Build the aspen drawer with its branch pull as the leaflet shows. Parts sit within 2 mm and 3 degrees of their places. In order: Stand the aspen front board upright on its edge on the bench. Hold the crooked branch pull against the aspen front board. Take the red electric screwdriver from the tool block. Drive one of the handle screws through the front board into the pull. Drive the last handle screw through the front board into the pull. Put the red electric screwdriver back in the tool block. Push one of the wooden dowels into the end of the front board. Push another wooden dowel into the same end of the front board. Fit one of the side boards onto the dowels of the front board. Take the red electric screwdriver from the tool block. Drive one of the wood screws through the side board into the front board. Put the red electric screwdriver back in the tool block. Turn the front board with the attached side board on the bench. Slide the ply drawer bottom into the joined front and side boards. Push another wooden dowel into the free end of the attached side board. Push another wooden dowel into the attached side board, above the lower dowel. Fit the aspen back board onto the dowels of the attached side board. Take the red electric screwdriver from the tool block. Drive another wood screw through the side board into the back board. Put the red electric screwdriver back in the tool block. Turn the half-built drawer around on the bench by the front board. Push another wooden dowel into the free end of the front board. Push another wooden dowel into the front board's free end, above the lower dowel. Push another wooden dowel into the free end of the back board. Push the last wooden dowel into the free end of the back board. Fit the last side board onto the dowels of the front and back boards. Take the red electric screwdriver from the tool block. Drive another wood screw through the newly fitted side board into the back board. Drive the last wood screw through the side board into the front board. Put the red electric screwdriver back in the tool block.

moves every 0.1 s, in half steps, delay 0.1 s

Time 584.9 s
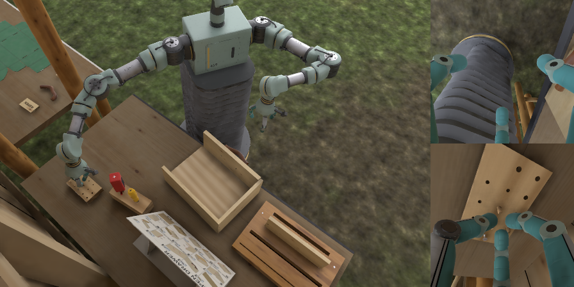C559 R345822398487598487432482429015t500484646i513507646m487507646e375741469 L554791462500600498494498400090t500553647i546473646m454474647e618729493

R501496503
hold
Ri499500500m501500500
Rt500502500i498499500m502499500
R503502503t500507497i491495495m509496496
R502508501498500499500t500502500i498499500m502499500
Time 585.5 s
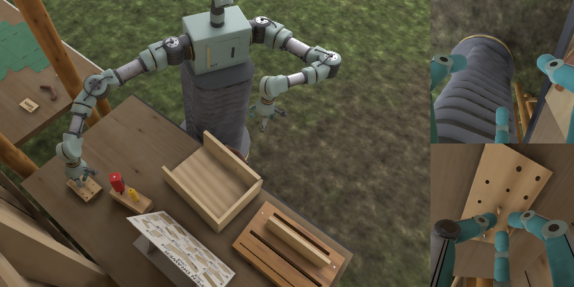C559 R345822398487598487432482429016t500484646i514508647m486508646e375741469 L554791462500600498494498400090t500553647i546473646m454474647e618729493

R502518501t500509496i488493494m511494494
R502524501t500497502i503502502m497502502
R502526501m497502502
R504522501
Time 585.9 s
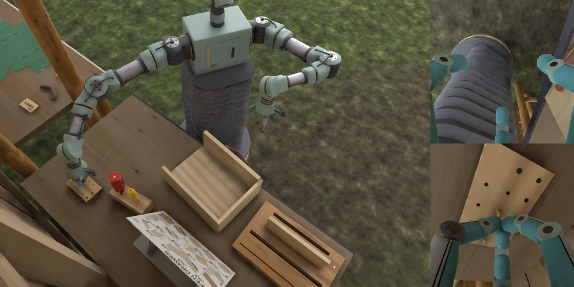C559 R345825398488598487432482429001t500491644i507504644m493504643e376742468 L554791462500600498494498400090t500553647i546473646m454474647e618729493

R501518503
R503512503
R503508503
R503504503
